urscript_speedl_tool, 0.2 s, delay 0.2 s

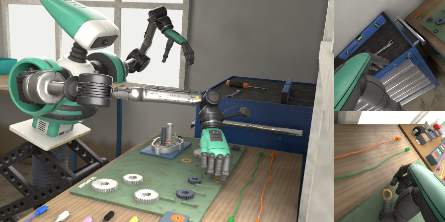R 160 408 952, 0 100 1, 10 1 -99, 20, tips 17 22 106, 17 71 108, 6 43 74, -10 41 66, -22 39 60. L 49 157 1608, 0 100 0, -92 0 39, 96, tips 15 12 123, 21 -106 124, 4 -106 125, -13 -107 122, -28 -104 102. Base. Camera 422, 1 23 97, 100 -5 0

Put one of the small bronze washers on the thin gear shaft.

speedl(in_tool([0.000, -0.001, 0.009, 0.00, 0.00, 0.00]), a=5) # right
rq_move(223) # right
set_thumb([0.000, 0.000, 0.000]) # right
set_index([-0.003, -0.013, -0.001]) # right
set_middle([0.000, 0.000, 0.000]) # right
set_ring([0.000, 0.000, 0.000]) # right
set_little([0.000, 0.000, 0.000]) # right
speedl(in_tool([0.000, 0.000, 0.000, 0.00, 0.00, 0.00]), a=5) # left
rq_move(0) # left
set_thumb([0.000, 0.000, 0.000]) # left
set_index([0.000, 0.000, 0.000]) # left
set_middle([0.000, 0.000, 0.000]) # left
set_ring([0.000, 0.000, 0.000]) # left
set_little([0.000, 0.000, 0.000]) # left
set_base([0.000, 0.000, 0.00])
